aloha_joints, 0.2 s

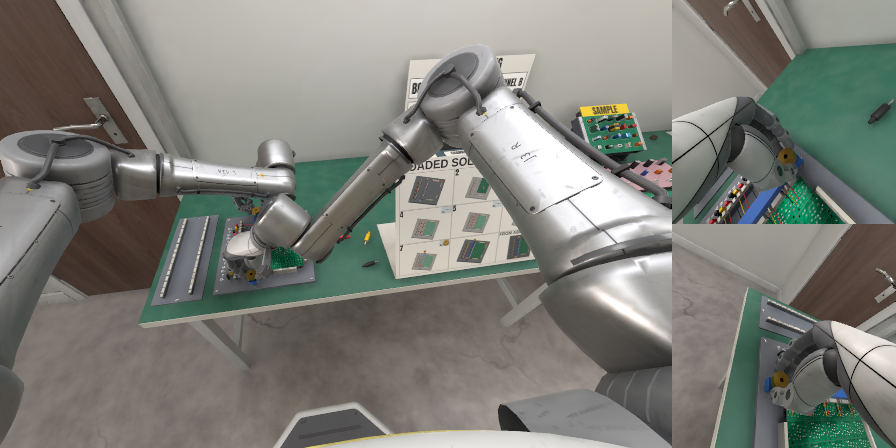R joints 95 25 -116 112 26 -30 84, 487 142 45, -1 0 -100, 39 92 -1, 19, tips 16 34 134, 26 69 135, 7 68 135, -11 43 67. L joints 82 32 -97 88 64 -94 144, 707 143 45, 0 0 -100, -39 -92 0, 19, tips 16 -33 134, 26 -68 135, 7 -69 135, -11 -44 68. Torso joints 711. Base. Camera 135 -13 597, 65 -10 -75, -15 -99 0
[1.427, 0.563, -1.687, 1.539, 1.120, -1.644, 2.517, 0.18, 0.016, -0.033, 0.134, 0.026, -0.068, 0.135, 0.007, -0.069, 0.135, -0.011, -0.044, 0.068, 1.662, 0.430, -2.024, 1.962, 0.458, -0.517, 1.470, 0.18, 0.016, 0.034, 0.134, 0.026, 0.069, 0.135, 0.007, 0.068, 0.135, -0.011, 0.043, 0.067, 0.711, 0.000, 0.000, 0.000]

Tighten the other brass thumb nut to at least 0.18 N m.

[1.444, 0.713, -1.785, 1.741, 0.862, -1.354, 2.186, 0.04, 0.016, -0.042, 0.131, 0.025, -0.064, 0.133, 0.007, -0.065, 0.133, -0.011, -0.044, 0.066, 1.595, 0.362, -1.913, 2.049, 0.525, -1.060, 1.869, 0.04, 0.016, 0.043, 0.131, 0.025, 0.063, 0.134, 0.007, 0.064, 0.133, -0.011, 0.043, 0.064, 0.708, 0.000, 0.000, 0.000]
